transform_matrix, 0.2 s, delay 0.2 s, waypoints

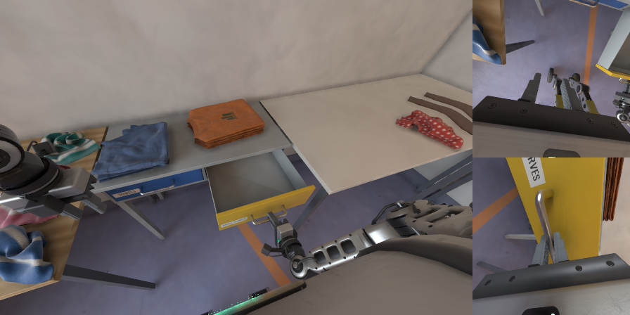R 314 -229 701, 91 0 -42, 42 0 91, 12. L 366 259 982, 1 0 -100, -1 -100 0, 40. Base. Head -17 49. Camera 115 -23 1347, 63 -19 -75, -29 -96 0
right matrix: 0.001 0.419 0.908 0.314 1.000 0.003 -0.002 -0.229 -0.004 0.908 -0.419 0.701; gripper: 0.012
left matrix: 1.000 -0.006 0.007 0.366 -0.006 -1.000 -0.002 0.259 0.007 0.002 -1.000 0.982; gripper: 0.040
base: 0.000 0.000 0.000
head: -0.299 0.848

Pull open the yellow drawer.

right matrix: -0.002 0.434 0.901 0.304 1.000 -0.001 0.003 -0.229 0.003 0.901 -0.434 0.700; gripper: 0.000
left matrix: 1.000 -0.010 0.007 0.366 -0.010 -1.000 0.002 0.258 0.007 -0.002 -1.000 0.982
head: -0.297 0.848
